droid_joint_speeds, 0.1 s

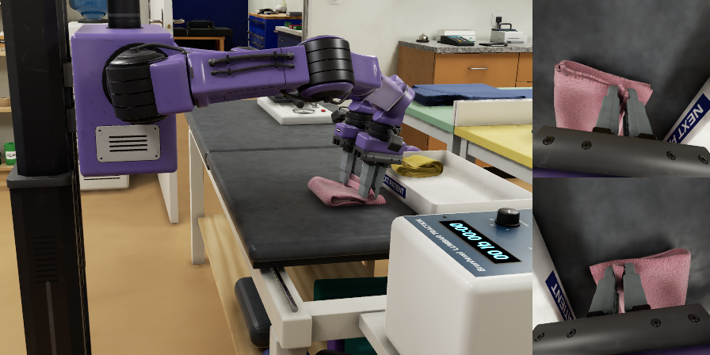R joints 98 10 66 65 -35 -93 -18, 548 -33 30, -18 4 -98, -98 -8 17, 13. L joints 83 22 90 74 -51 -108 1, 541 71 30, -17 -6 -98, 98 7 -17, 12. Torso joints 597. Base. Camera 38 -1263 439, 22 94 -28, 98 -22 1

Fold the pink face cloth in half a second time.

[0.00, -0.01, -0.01, -0.03, -0.10, 0.11, -0.04, 0.49, -0.02, -0.01, 0.02, -0.07, -0.11, 0.10, -0.11, 0.50, -0.002, 0.000, 0.000, 0.00]
